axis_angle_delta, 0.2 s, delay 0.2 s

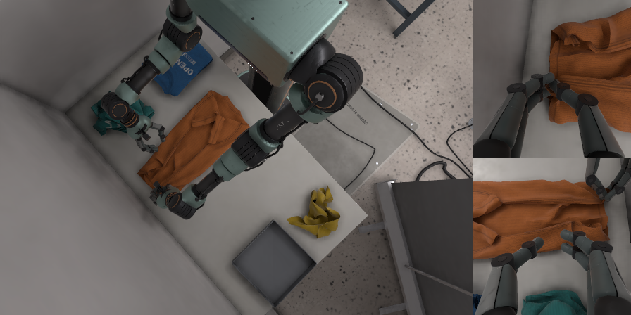R 448 -90 93, 1 55 -84, 100 -2 0, 26, tips 0 -22 146, 12 21 147, -12 21 147. L 583 28 35, 22 -53 -82, -96 2 -27, 0, tips 0 4 146, 12 -4 147, -12 -4 146. Base. Camera 383 246 1322, -8 -7 -99, -69 73 0

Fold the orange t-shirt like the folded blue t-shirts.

right position: 0.0 0.0 0.0; gripper: 2.7; thumb: 0.0 -0.1 0.0; index: 0.0 0.0 0.0; middle: 0.0 0.0 0.0
left position: 0.6 0.1 -0.6; rotation: -0.20 -0.98 0.00 3.5; thumb: 0.0 -2.9 -1.9; index: 0.0 2.4 -1.4; middle: 0.0 2.2 -1.2
